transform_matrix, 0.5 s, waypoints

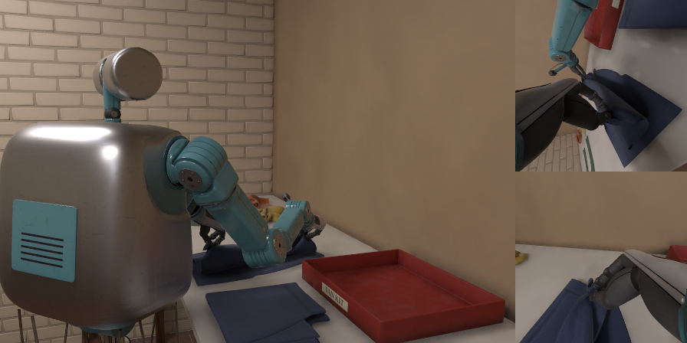R 700 -286 85, 54 49 -68, 67 -74 -1, 0, tips 15 29 124, 21 44 123, 4 44 124. L 372 -81 121, 43 40 -81, -68 74 0, 0, tips 19 -45 123, 22 -59 124, 3 -44 124. Base. Camera -742 -729 520, 91 40 -14, 40 -91 1
right matrix: 0.508 0.674 0.536 0.700 0.458 -0.739 0.494 -0.286 0.729 -0.005 -0.684 0.085; gripper: 0.000; thumb: 0.015 0.029 0.124; index: 0.021 0.044 0.123; middle: 0.004 0.044 0.124
left matrix: -0.597 -0.676 0.432 0.372 -0.545 0.737 0.399 -0.081 -0.588 0.003 -0.809 0.121; gripper: 0.000; thumb: 0.019 -0.045 0.123; index: 0.022 -0.059 0.124; middle: 0.003 -0.044 0.124
base: 0.000 0.000 0.000

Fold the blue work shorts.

right matrix: 0.516 0.674 0.529 0.708 0.469 -0.739 0.484 -0.279 0.717 -0.002 -0.697 0.100; thumb: 0.019 0.061 0.112; index: 0.018 0.028 0.115; middle: 0.005 0.037 0.120
left matrix: -0.610 -0.675 0.415 0.382 -0.554 0.738 0.385 -0.072 -0.566 0.004 -0.824 0.149; thumb: 0.018 -0.067 0.111; index: 0.020 -0.043 0.117; middle: 0.005 -0.038 0.120
